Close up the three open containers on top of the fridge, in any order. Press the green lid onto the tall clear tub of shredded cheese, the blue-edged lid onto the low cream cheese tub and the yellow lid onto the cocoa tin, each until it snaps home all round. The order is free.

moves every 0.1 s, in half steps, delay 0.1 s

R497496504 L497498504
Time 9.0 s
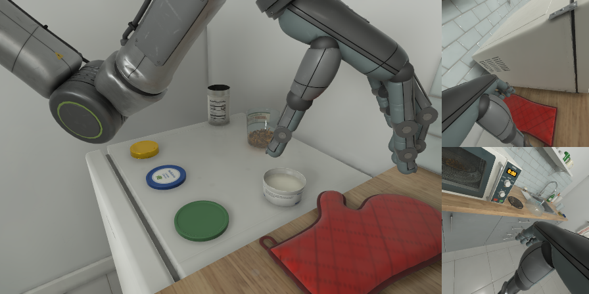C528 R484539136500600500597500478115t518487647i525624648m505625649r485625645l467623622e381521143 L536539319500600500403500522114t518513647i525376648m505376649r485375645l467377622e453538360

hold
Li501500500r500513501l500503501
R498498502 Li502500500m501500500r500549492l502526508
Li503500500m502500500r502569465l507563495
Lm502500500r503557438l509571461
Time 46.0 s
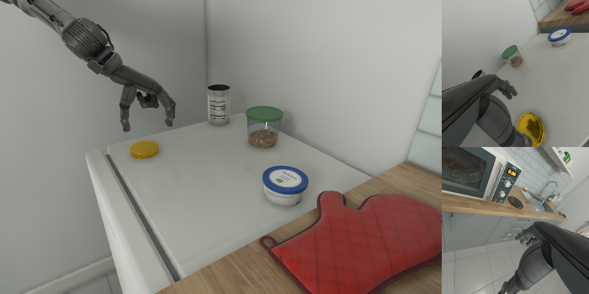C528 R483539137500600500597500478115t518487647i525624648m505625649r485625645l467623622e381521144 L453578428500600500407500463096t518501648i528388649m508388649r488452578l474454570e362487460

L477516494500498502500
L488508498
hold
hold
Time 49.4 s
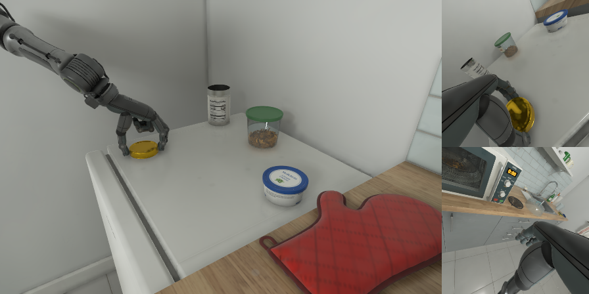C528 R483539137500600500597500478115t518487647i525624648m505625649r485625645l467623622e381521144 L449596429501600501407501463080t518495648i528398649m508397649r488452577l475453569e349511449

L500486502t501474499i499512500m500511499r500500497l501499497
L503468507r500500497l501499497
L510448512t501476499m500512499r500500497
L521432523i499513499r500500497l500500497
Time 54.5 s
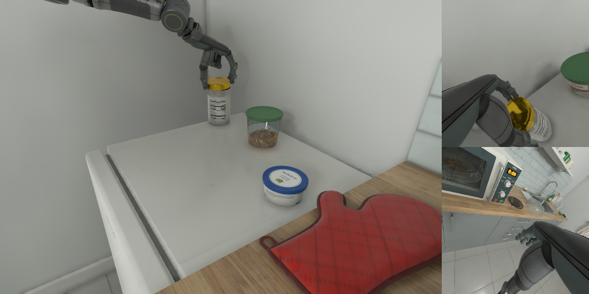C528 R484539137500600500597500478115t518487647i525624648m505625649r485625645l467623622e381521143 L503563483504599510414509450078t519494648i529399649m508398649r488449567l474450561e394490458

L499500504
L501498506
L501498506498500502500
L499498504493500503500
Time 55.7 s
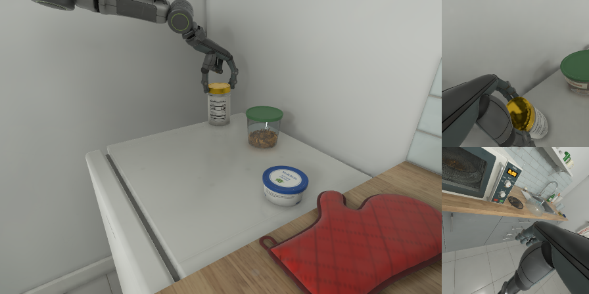C528 R484539137500600500597500478115t518487647i525624648m505625649r485625645l467623622e381521143 L503567484501600501413501450078t519494648i529399649m508398649r488449567l474450561e397493457

hold
L496500499498500500500
hold
hold
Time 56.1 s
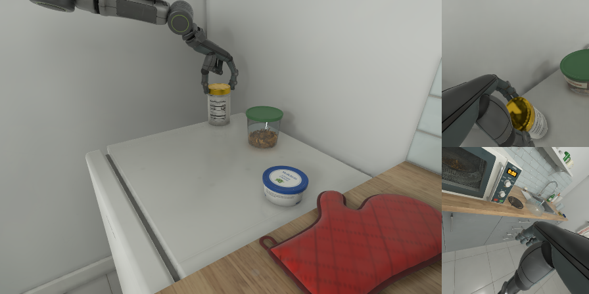C528 R484539137500600500597500478115t518487647i525624648m505625649r485625645l467623622e381521143 L503568484501600501413501450078t519494648i529399649m508397649r488449567l474450561e397494457

hold
Lt500484500i499508500m500508499
Lt500496500i500502500m500502500
Lt500501500i500499500m500499500
hold
Lt500501500i500499500m500499500
hold
Lt500503500i500497500m500497500
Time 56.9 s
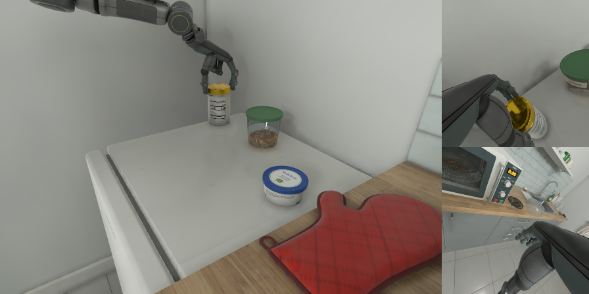C528 R484539137500600500597500478115t518487647i525624648m505625649r485625645l467623622e381521144 L503568484501600500413501450083t519496648i529396649m508395649r488449567l474450561e397494457

Lt500504500i499493500m500494500r500501502l501502503
Lt499503500m500495500r500504504l501503504
L498496498t499500500i500497500m500498500r500502507l500501505
L498494498r500501505l500501503
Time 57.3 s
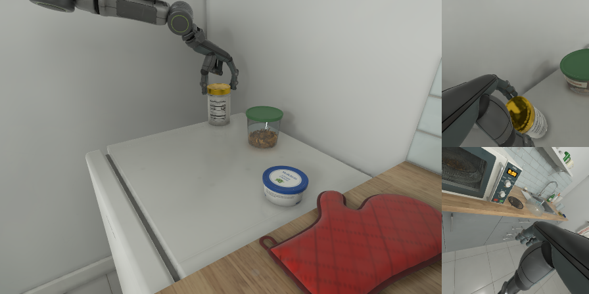C528 R484539137500600500597500478115t518487647i525624648m505625649r485625645l467623622e381521143 L503568484501600500413501450092t518499648i528390649m508390649r488452570l475453564e397494457

L498490498r500500503l500500502
L498482498r500500502l500500502
L496470497r500500502
L496462499r500500502l501500502
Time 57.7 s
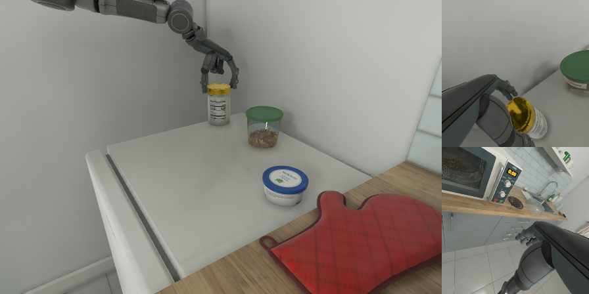C528 R484539137500600500597500478115t518487647i525624648m505625649r485625645l467623622e381521143 L503567484501600500413501450091t518499648i529390649m508390649r488452575l474453567e397493457

L496466499r500500503l501500502
L498476500
Ll500500502
L498494498
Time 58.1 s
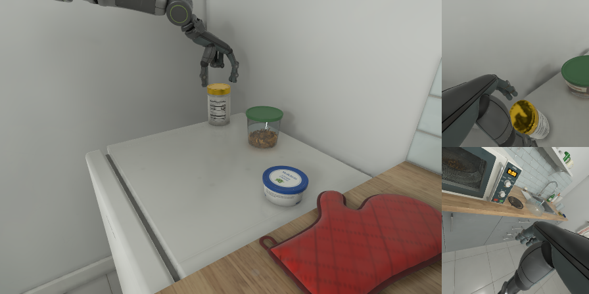C528 R483539137500600500597500478115t518487647i525624648m505625649r485625645l467623622e381521143 L503562484501600500413501450091t518499648i529390649m508390649r488452578l475453570e397488458

Ll500501501
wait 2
Lt500496500i500503500m500502500
Lt500493500i500506500m500506500
Lt500490500i500509500m500509500
Lt500489500i500510500m500510500
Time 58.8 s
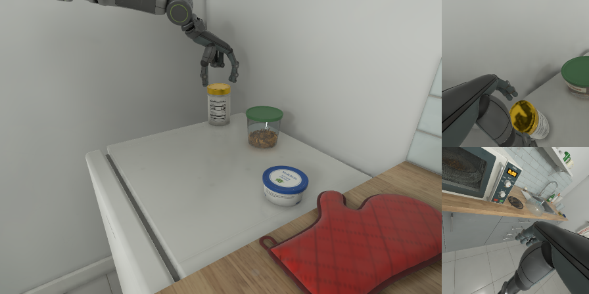C528 R484539137500600500597500478115t518487647i525624648m505625649r485625645l467623622e381521143 L503561484501600500413501450085t518495648i529393649m508393649r488452578l474454571e397488458

Lt500489500i500511500m500511500
Lt500489500i500511500m500511500
Lt500501500i499500500m500501500
Lt500494500i499503500m500503499r500500499l501500499
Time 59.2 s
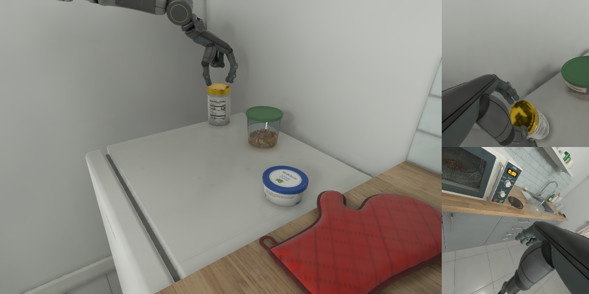C528 R484539137500600500597500478115t518487647i525624648m505625649r485625645l467623622e381521143 L503561484501600500413501450057t518481648i529407649m508407649r488452578l474454571e397488458

Lt500501500i500503500m500503500r499500500l501500500
Lt500496500m500505500
Lt500497500m500501500
Lt500488498i500505499m499504498r500500498l500499498
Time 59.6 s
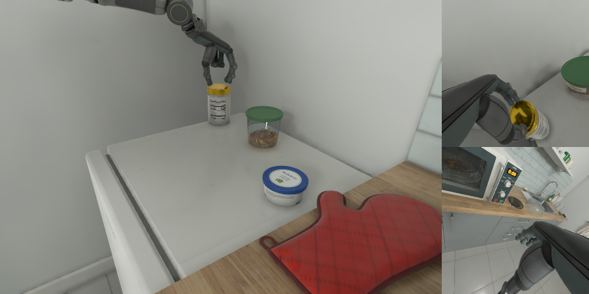C528 R484539137500600500597500478115t518487647i525624648m505625649r485625645l467623622e381521143 L503561484501600500413501450052t518480648i528410649m508410649r488452578l475454571e397488458

L496500499t499500500i500502500m500501500r501500500l500499500
L496506499t500499500i500502500m500502500
L498510500t500504501i500499500m500499501l500500501
L500512498i500499500
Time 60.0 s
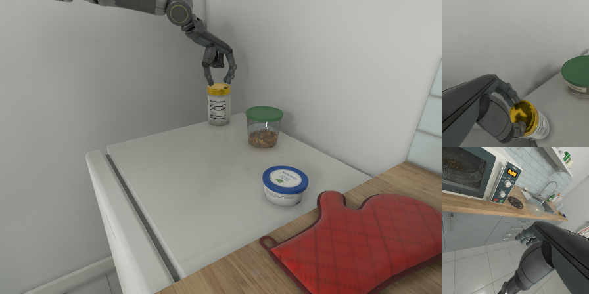C528 R484539137500600500597500478115t518487647i525624648m505625649r485625645l467623622e381521143 L503562484501600500413501450045t518475647i528413649m508412649r488452578l475453570e397488458

L500514498
L498516500
L498522500
L498528502
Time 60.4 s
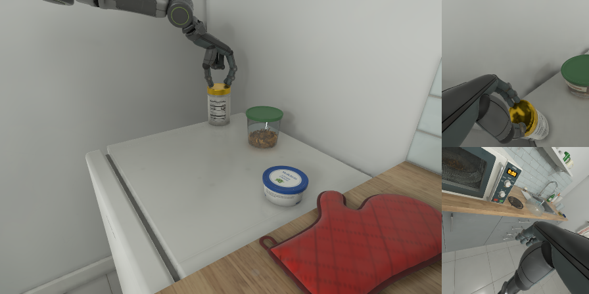C528 R483539137500600500597500478115t518487647i525624648m505625649r485625645l467623622e381521144 L504563484501600500413501450046t517476648i528412649m507412649r489452578l474453571e398490457

L498532502
L496536501
L496538501498500502500t502501501
L495540503
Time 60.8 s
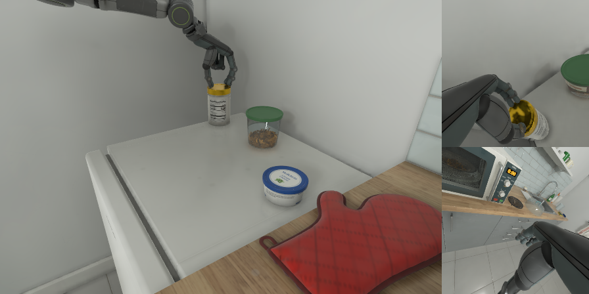C528 R483539136500600500597500478115t518487647i525624648m505625649r485625645l467623622e381521144 L504563484501600500413501450046t517476647i528412649m507412649r489452578l474453571e399492457

L495542503496500501500t503501501i501499501m501500501
Lt503501501m501499501
L493544503497500504500t502496500i500500501m500500501
Lt502492499i500502500m500502500r499500497l501500497
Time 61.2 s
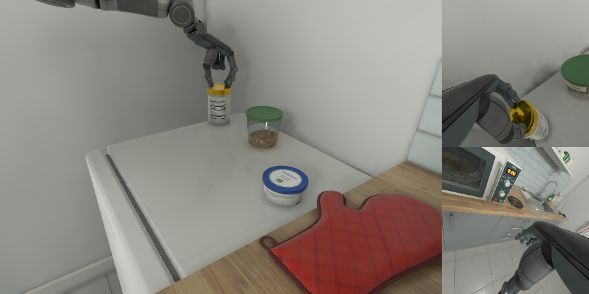C528 R483539136500600500597500478115t518487647i525624648m505625649r485625645l467623622e381521144 L504563484500600499413500450046t517477648i528413649m507413648r489452578l474453571e399492457

hold
L491544503498498502500t502493499i500501500r500500496l501499497
Lr500500497l501499497
Lr500500497
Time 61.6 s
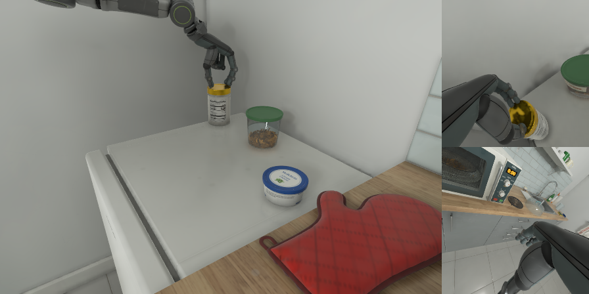C528 R483539136500600500597500478115t518487647i525624648m505625649r485625645l467623622e381521144 L504563484500600499413499450046t517478647i528414648m507414648r488452575l475453568e400493456

Lt502492500r500500497l500500497
L501502506498500502500t502493500i500500501m500501500l500500498
L497488504t501506502i500492502m500489502r500500501l501500501
L494472499500500502500t501524502i501472502m500473502r500499504l500500503
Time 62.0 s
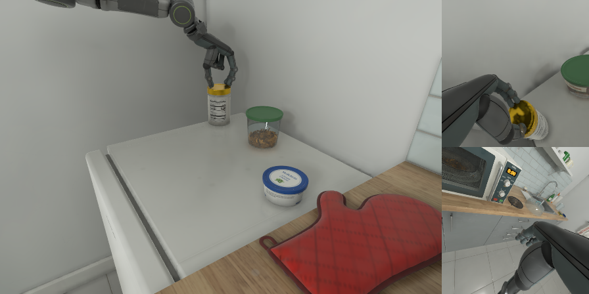C528 R483539136500600500597500478115t518487647i525624648m505625649r485625645l467623622e381521144 L504563484500600498413499450044t517475648i528414649m507414648r488452571l475452564e400492456

L488454488t501533500i501465500m500468501r500501504l500501504
R492498497 L481436475t500528497i500477498m500474498r500501503l500500503
L475428450t500516497i500488497m500486498r500500503l500500502
L472432429i500495499r500500502l500500502
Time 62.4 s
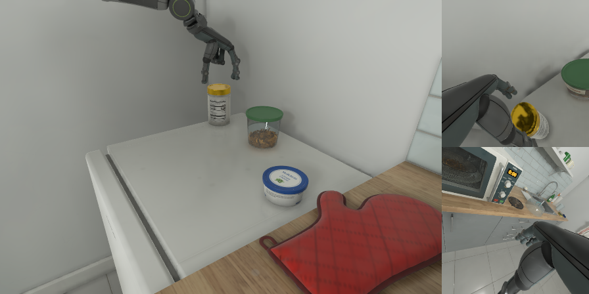C528 R484539137500600500597500478115t518487647i525624648m505625649r485625645l467623622e381521143 L503557483499600498413498450107t518506648i529381650m507381650r489453576l475453568e397484459

L468442414r500499502
L467452410
L470464419l501501501
L472472431
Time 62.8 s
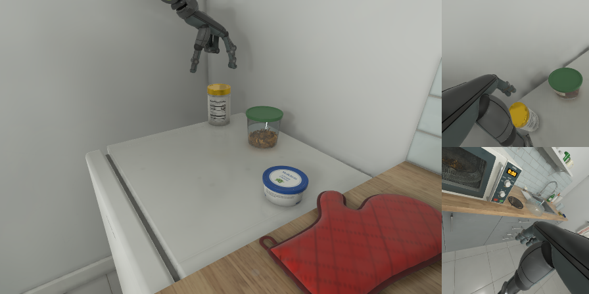C528 R484539137500600500597500478115t518487647i525624648m505625649r485625645l467623622e381521143 L498547470499600499413499450114t518513647i529376648m507375649r489452578l474453570e394465462

L479482450
L485488467
L490494482
hold
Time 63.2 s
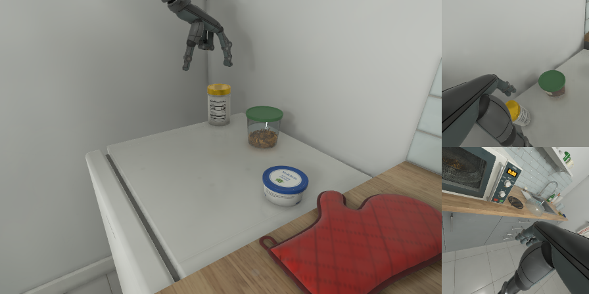C528 R484539137500600500597500478115t518487647i525624648m505625649r485625645l467623622e381521144 L495543460499600499413499450114t518513647i529376648m507375649r489452578l475454571e395453462

hold
hold
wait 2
L496496499
L496494501
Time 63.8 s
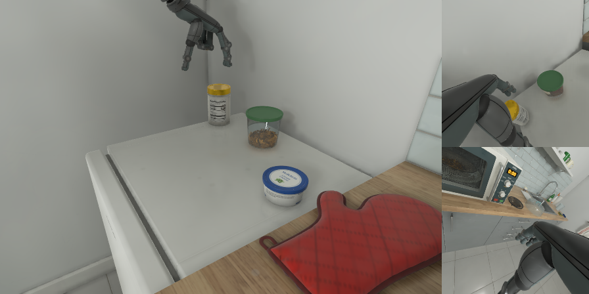C528 R484539137500600500597500478115t518487647i525624648m505625649r485625645l467623622e381521143 L495543459499600498413498450114t518513647i529376648m507375649r489452578l475454571e395452461

hold
hold
hold
hold
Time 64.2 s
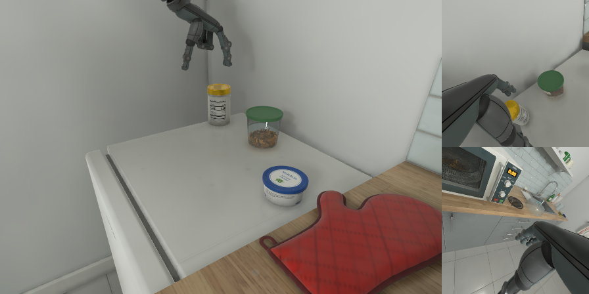C528 R484539137500600500597500478115t518487647i525624648m505625649r485625645l467623622e381521143 L495543459499600498413498450114t518513647i529376648m507375649r489452578l475454571e395451461

hold
hold
hold
hold
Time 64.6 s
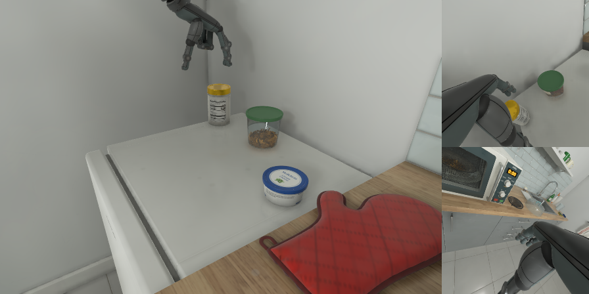C528 R484539137500600500597500478115t518487647i525624648m505625649r485625645l467623622e381521144 L495543459499600498413498450114t518513647i529376648m507375649r489452578l475454571e395451461

hold
hold
hold
hold
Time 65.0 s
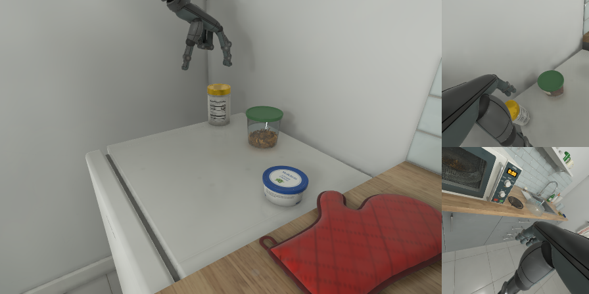C528 R484539137500600500597500478115t518487647i525624648m505625649r485625645l467623622e381521144 L495543459499600498413498450114t518513647i529376648m507375649r489452578l475454571e395451461

done
